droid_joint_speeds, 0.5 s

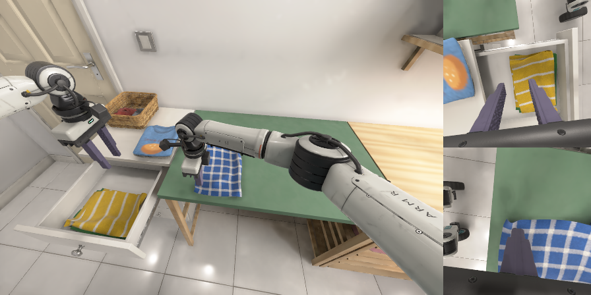R joints 74 -9 -89 54 -104 84 -18, 491 84 817, 0 0 -100, 99 -14 0, 0. L joints 85 59 -82 89 -93 94 -68, 496 361 942, 0 0 -100, -99 14 0, 43. Torso joints 369. Base. Head 0 45. Camera 151 0 1341, 71 0 -71, 0 -100 0

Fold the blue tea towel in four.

[0.02, 0.02, -0.02, 0.05, 0.03, 0.00, -0.42, 0.88, 0.00, 0.00, 0.00, 0.00, 0.00, 0.00, 0.00, 0.67, 0.000, 0.000, 0.000, 0.000, 0.00, 0.00]
